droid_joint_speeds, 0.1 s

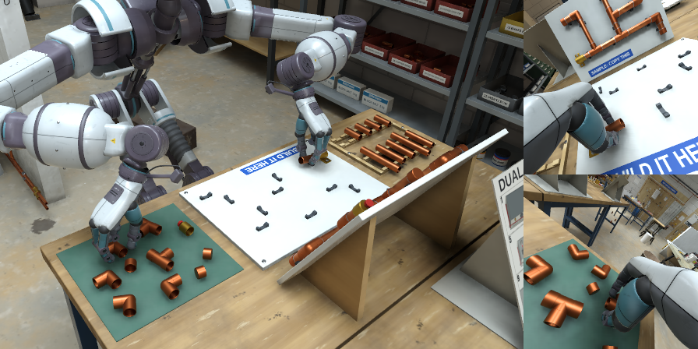R joints 119 69 -86 114 56 -111 123, 678 -469 824, 0 1 -100, 11 -99 -1, 20, tips 21 30 153, 22 87 155, 9 55 93. L joints 117 54 -82 128 51 -81 81, 679 131 840, 0 -9 -100, -100 -6 1, 6, tips 22 -40 153, 24 -76 154, 9 -56 79. Torso joints 277. Base. Camera 1481 -783 1607, -61 55 -57, 65 76 4

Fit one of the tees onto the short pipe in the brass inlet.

[0.00, 0.00, 0.01, 0.00, 0.02, -0.03, 0.04, 0.84, 0.004, 0.017, 0.000, 0.001, -0.023, 0.001, 0.000, 0.000, 0.000, 0.00, -0.01, 0.00, 0.00, 0.00, -0.01, 0.00, 1.00, -0.004, 0.040, 0.015, -0.007, -0.040, 0.016, 0.000, 0.000, 0.000, 0.000, 0.000, 0.000, 0.00]
